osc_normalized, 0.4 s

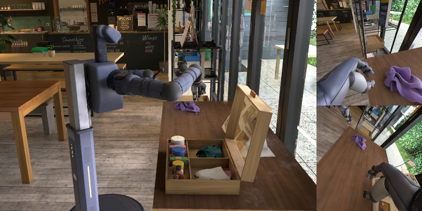R 484 -329 224, 1 0 -100, 81 58 1, 38, tips 15 20 124, 23 73 125, 7 74 125, -10 40 66, -22 39 60. L 647 205 133, 43 -33 -84, -58 -82 3, 14, tips 15 -32 124, 24 -61 126, 6 -61 125, -10 -40 66, -22 -39 60. Base. Camera -711 -1656 743, 55 78 -30, 82 -58 -2

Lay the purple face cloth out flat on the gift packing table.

[0.000, 0.000, 0.000, 0.000, 0.000, 0.000, 0.21, 0.000, 0.000, 0.000, 0.000, 0.000, 0.000, 0.000, 0.000, 0.000, 0.000, 0.000, 0.000, 0.000, 0.000, 0.000, 0.063, -0.143, -0.144, -0.231, -0.172, 0.267, 0.70, 0.000, 0.000, 0.000, 0.000, 0.000, 0.000, 0.000, 0.000, 0.000, 0.000, 0.000, 0.000, 0.000, 0.000, 0.000, 0.000, 0.000, 0.000]
